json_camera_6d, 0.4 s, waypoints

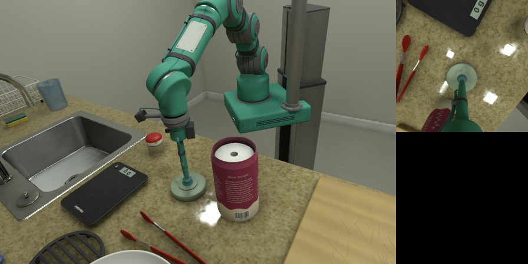R -29 153 747, 13 86 50, -1 -50 86, 0. Camera 533, -13 -84 -53
{"arm": {"position": [-0.029, 0.153, 0.747], "rotation": [-0.992, 0.112, 0.056, -0.008, -0.503, 0.864], "gripper": 0.000}}

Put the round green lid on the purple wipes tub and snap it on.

{"arm": {"position": [-0.030, 0.144, 0.742], "rotation": [-0.993, 0.107, 0.053, -0.006, -0.490, 0.872], "gripper": 0.000}}
